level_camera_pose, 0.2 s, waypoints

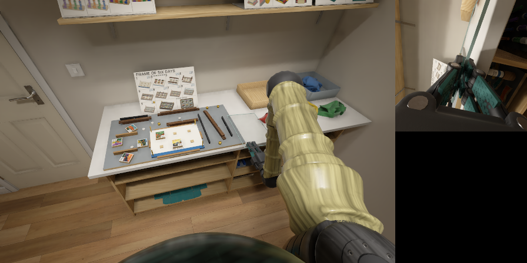R 320 777 682, -22 -2 98, -8 100 0, 4. Base. Head -24 44. Camera 1651, 0 70 72, 100 0 0
R580694421478498598492600500004 B500500500 E500500

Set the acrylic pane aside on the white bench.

R580697421477497597492600501000 E501500
